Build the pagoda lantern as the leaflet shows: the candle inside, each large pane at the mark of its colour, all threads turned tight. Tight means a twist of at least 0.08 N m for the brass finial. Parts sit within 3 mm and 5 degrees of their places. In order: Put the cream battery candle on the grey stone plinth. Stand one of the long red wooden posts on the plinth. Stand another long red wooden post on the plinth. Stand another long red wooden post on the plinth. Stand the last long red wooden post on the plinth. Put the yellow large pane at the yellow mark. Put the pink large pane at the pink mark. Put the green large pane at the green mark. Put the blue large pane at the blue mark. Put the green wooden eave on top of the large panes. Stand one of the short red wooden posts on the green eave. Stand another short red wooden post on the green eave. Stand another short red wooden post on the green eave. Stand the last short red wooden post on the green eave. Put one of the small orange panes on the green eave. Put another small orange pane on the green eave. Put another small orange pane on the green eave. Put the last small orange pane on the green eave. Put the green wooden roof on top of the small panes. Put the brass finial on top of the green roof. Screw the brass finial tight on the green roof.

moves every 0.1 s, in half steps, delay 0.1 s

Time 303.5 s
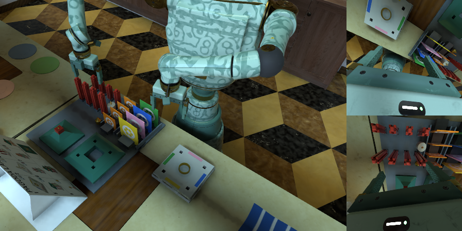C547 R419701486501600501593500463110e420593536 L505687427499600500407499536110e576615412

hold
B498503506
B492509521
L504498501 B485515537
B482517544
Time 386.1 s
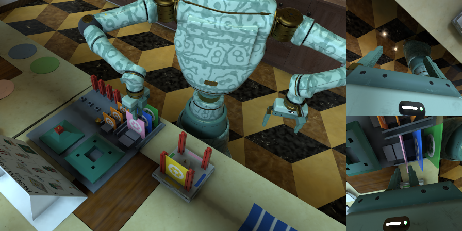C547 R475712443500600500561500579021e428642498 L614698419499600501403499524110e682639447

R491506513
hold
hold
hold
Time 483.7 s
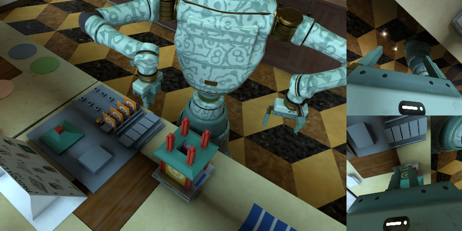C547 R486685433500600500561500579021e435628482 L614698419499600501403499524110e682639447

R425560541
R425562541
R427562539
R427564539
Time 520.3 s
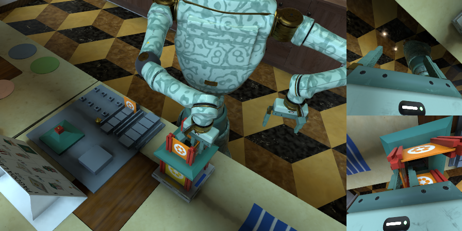C547 R533696391500600501420500561021e487648447 L614698419499600501403499524110e682639447

hold
hold
R499482502
R500460500
R500436500
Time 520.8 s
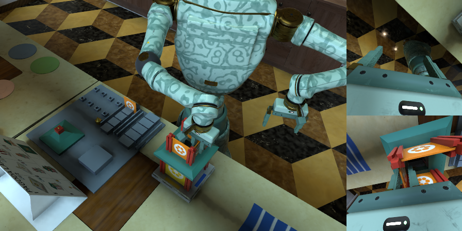C547 R533694391500600501420500561021e487646447 L614698419499600501403499524110e682639447

R498422503500502500500
R479420517500514500500
R456428532500526500500
R431458550502534501500
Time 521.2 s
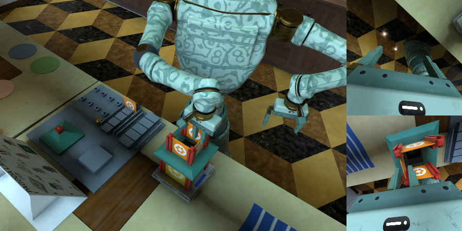C547 R530679393500600500425500566021e480636447 L614698419499600501403499524110e682639447

R418488562502536501500
R416510568503536499500
R419520571503536499500
R423526573503538499500
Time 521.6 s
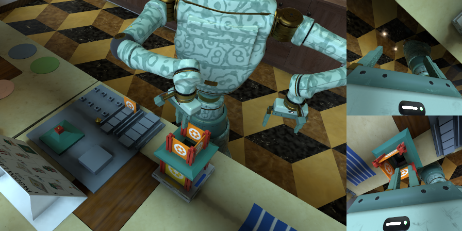C547 R516676404500600499441500581021e464634454 L614698419499600501403499524110e682639447

R424532574503536499500
R428536576503536499500
R429538577502536501500
R434542578502536501500
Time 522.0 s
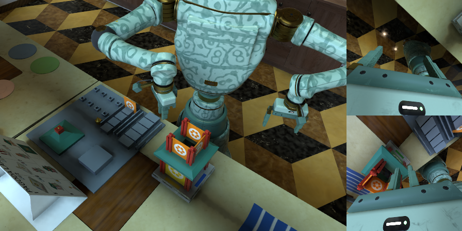C547 R500682419501600500465501594021e446636468 L614698419499600501403499524110e682639447

R437544580503536499500
R440546583503536499500
R443546582502536501500
R446546584502536501500
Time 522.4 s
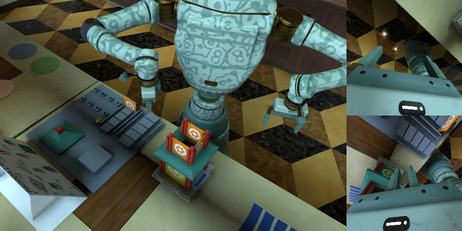C547 R486691436501600500490500600021e433639486 L614698419499600501403499524110e682639447

R449548584502536501500
R452550583502536501500
R453550585502536501500
R456552584502536501500
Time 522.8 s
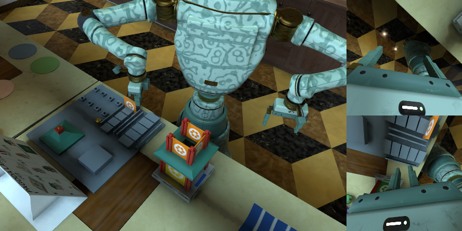C547 R476701453500600500517500599021e426641506 L614698419499600501403499524110e682639447

R461554585500536500500
R463554584500534500500
R466556581500534500500
R472552568500530500500
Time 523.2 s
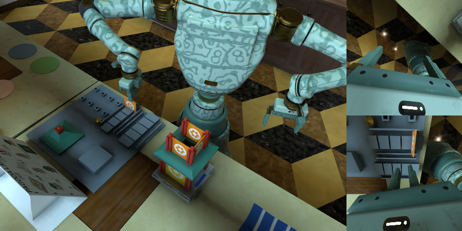C547 R467713471500600500543500591021e424638526 L614698419499600501403499524110e682639447

R480548554502524501500
R489538534502518501500
R495526518500512500500
R497512508
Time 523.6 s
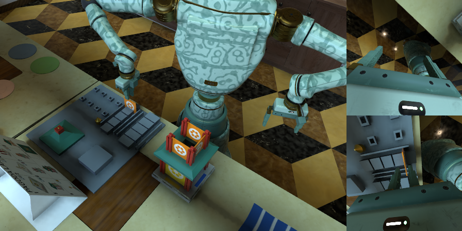C547 R462723483500600501559499581021e424635535 L614698419499600501403499524110e682639447

hold
hold
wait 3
R503500499
hold
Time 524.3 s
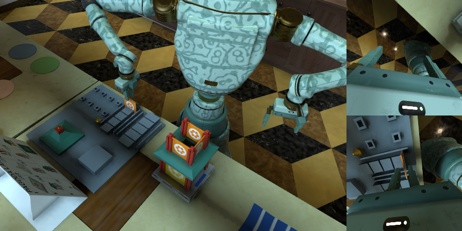C547 R462725484500600501560500580021e425635535 L614698419499600500403499524110e682639447

hold
hold
R500512500
R500526500
R500542500
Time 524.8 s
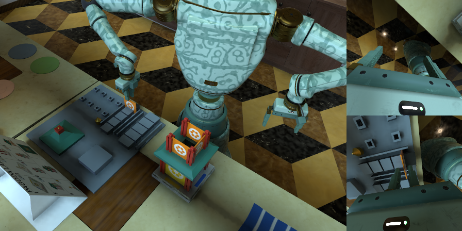C547 R462727483500600501560500580021e424637534 L614698419499600500403499524110e682639447

R498554499500502500500
R500552500
R500542500
R500524500
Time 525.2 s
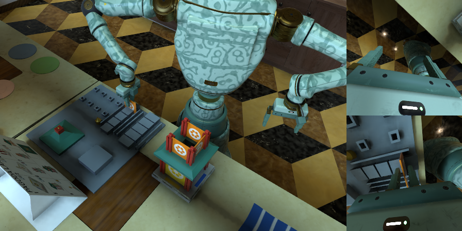C547 R462736483500600501561499579021e424641530 L614698419499600501403499524110e682639447

R500510500
hold
hold
R500500500500500500479
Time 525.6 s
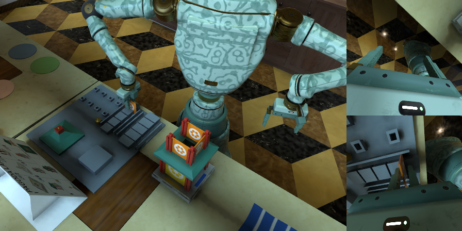C547 R462740483500600501561499579021e425643529 L614698419499600500403499524110e682639447

hold
hold
hold
hold
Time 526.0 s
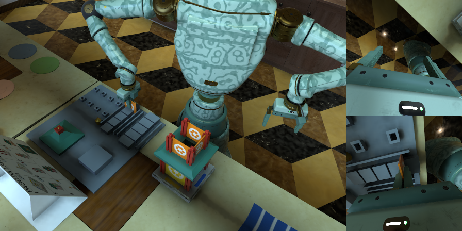C547 R462740483500600501561499579003e425643529 L614698419499600501403499524110e682639447

hold
R502482501
R500462500
R498440499
R496424492500498500500
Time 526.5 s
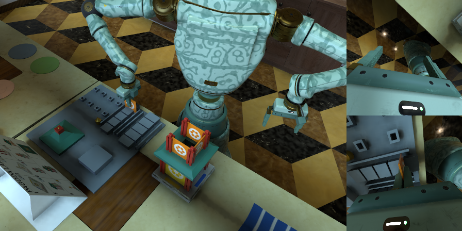C547 R462736483500600501561500579003e424641531 L614698419499600501403499524110e682639447

R489414478500494500500
R479412461500490500500
R471418443500480500500
R466426433501472498500
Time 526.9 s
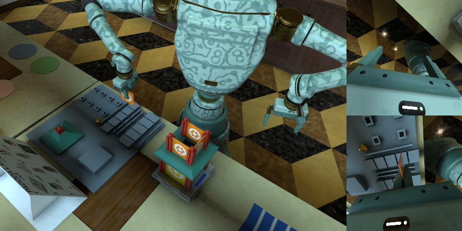C547 R460719478500600500558500582003e424634535 L614698419499600500403499524110e682639447

R465432424501468498500
R465438420500468500500
R468444417499468502500
R469446415499468502500
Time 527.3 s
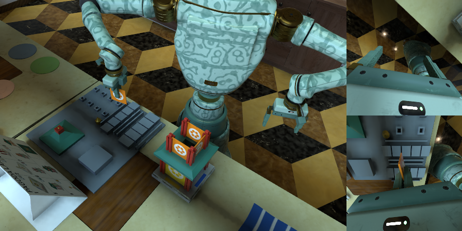C547 R452703461501600501536499593003e424636525 L614698419499600500403499524110e682639447

R471448412499468502500e503504426
R478450409500468500500
R485450406499468502500
R492452407499468502500
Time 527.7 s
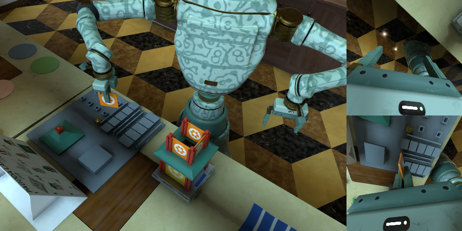C547 R447693444501600501515499599003e424637513 L614698419499600500403499524110e682639447

R503452407497470501500
R515454408497470501500
R533456411499468502500
R548458417499468502500
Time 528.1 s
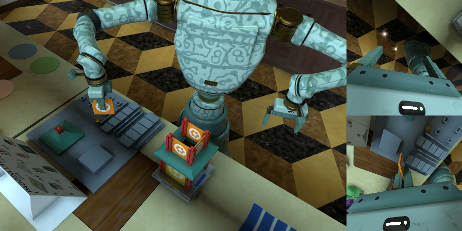C547 R447683425501600501492499600003e429637495 L614698419499600500403499524110e682639447

R566464429499468502500
R582466442497468501500
R591470456498468499500
R596476467500468500500
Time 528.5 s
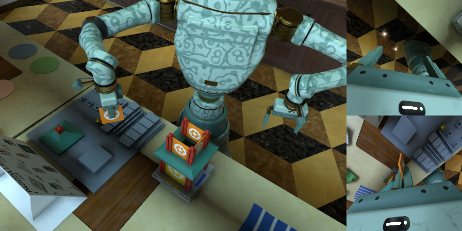C547 R460675409500600501469499595003e438634477 L614698419499600501403499524110e682639447

R601480478500468500500
R603482484498470499500
R605484493498468499500
R608488499500468500500
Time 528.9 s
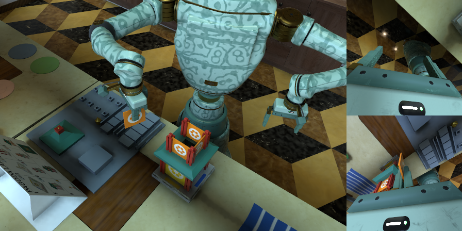C547 R481671403500600500448499585003e447631466 L614698419499600501403499524110e682639447

R607492504500468500500
R603494506499470497500
R590498507499474497500
R575500508500478500500
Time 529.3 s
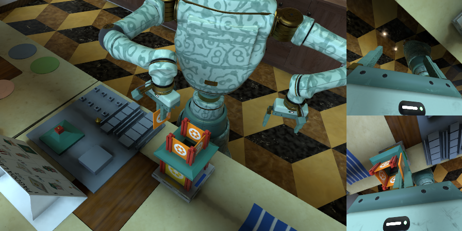C547 R503669404500600500429499570003e457630458 L614698419499600501403499524110e682639447

R550504508500484500500
R530506506500490500500
R513504502
R504500501500498500500
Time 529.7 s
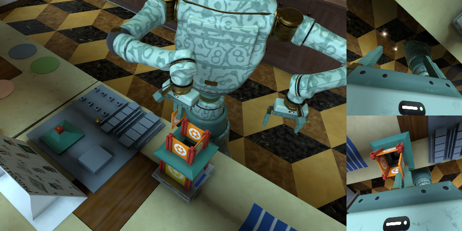C547 R516670405499600500421499561003e464630454 L614698419499600501403499524110e682639447

hold
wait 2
R499500502
R498500503
hold
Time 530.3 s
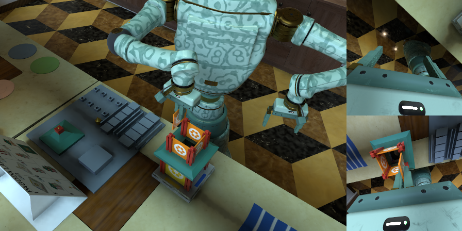C547 R516670405499600500420499560003e464630454 L614698419499600501403499524110e682639447

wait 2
R500500500
R500504500
R499508502
R499510502
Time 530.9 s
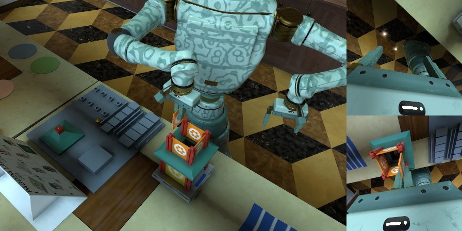C547 R516670405499600501420499560003e464630454 L614698419499600501403499524110e682639447

R499510502
R500510500
R500508500
R500508500
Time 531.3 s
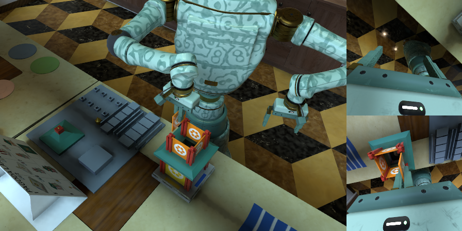C547 R515673405499600500420499560003e463632454 L614698419499600501403499524110e682639447

R499508502
R501510503
R501510503
R500510500501500498500
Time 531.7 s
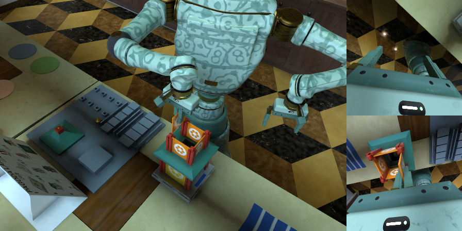C547 R515675405500600500420499560003e463634454 L614698419499600501403499524110e682639447

R500508500
R500508500e503516499
R499508502e503516499
R499510502e499510502
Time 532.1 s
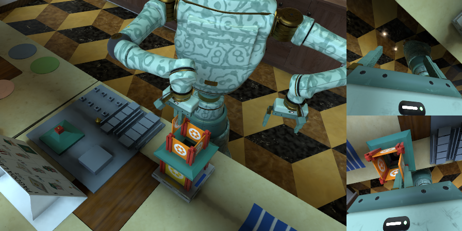C547 R516677405500600501420500560003e463636454 L614698419499600501403499524110e682639447

R499506502
hold
R502500501
hold
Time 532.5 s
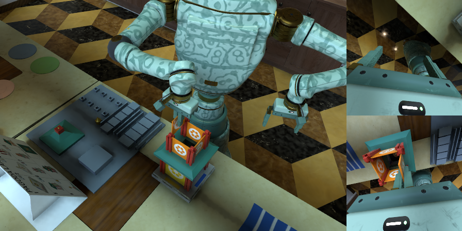C547 R515678405500600501420500560003e463637454 L614698419499600501403499524110e682639447

hold
hold
R499514502
R499534502
